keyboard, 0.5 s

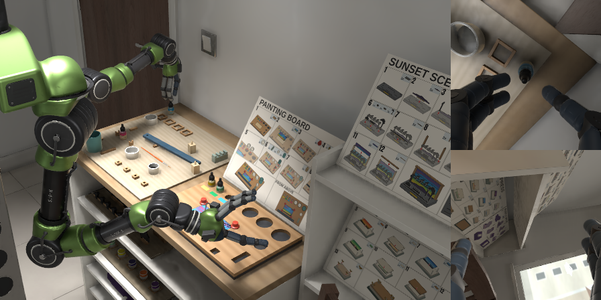R 89 912 1201, 96 -24 -11, -24 -97 3, 126, tips 0 -75 146, 12 74 147, -12 74 147. L -198 1038 2176, -2 100 -5, 36 5 93, 36, tips 0 27 146, 12 -26 146, -12 -26 146. Base. Camera 1952, 1 51 86, 100 -1 0

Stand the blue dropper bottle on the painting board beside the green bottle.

L> a4 f44 s2 x6 thumb 0 -6 0 index 0 5 0 middle 0 4 0
